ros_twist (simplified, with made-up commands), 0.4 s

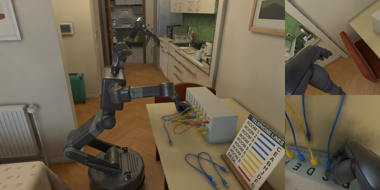R 592 -162 846, 70 -71 -8, -14 -2 -99, 13, tips 16 27 124, 16 67 125, 6 43 71, -10 40 62, -22 39 56. L 400 301 1266, 0 0 -100, -100 0 0, 96, tips 15 12 123, 21 -106 124, 4 -106 125, -13 -107 122, -28 -104 102. Base. Camera 50 -1405 1557, 14 91 -40, 99 -16 -2

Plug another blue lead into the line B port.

right_twist: {linear: {x: -0.048, y: 0.037, z: 0.013}, angular: {x: 0.00, y: 0.00, z: 0.01}}
right_gripper: {position: 0.013}
right_thumb: {thumb_x: 0.000, thumb_y: 0.000, thumb_z: 0.000}
right_index: {index_x: 0.000, index_y: 0.000, index_z: 0.000}
right_middle: {middle_x: 0.001, middle_y: -0.001, middle_z: 0.002}
right_ring: {ring_x: 0.000, ring_y: -0.001, ring_z: 0.006}
right_little: {little_x: 0.002, little_y: 0.000, little_z: 0.006}
left_twist: {linear: {x: 0.000, y: 0.000, z: 0.000}, angular: {x: 0.00, y: 0.00, z: 0.00}}
left_gripper: {position: 0.096}
left_thumb: {thumb_x: 0.000, thumb_y: 0.000, thumb_z: 0.000}
left_index: {index_x: 0.000, index_y: 0.000, index_z: 0.000}
left_middle: {middle_x: 0.000, middle_y: 0.000, middle_z: 0.000}
left_ring: {ring_x: 0.000, ring_y: 0.000, ring_z: 0.000}
left_little: {little_x: 0.000, little_y: 0.000, little_z: 0.000}
cmd_vel: {linear: {x: 0.000, y: 0.000}, angular: {z: 0.000}}
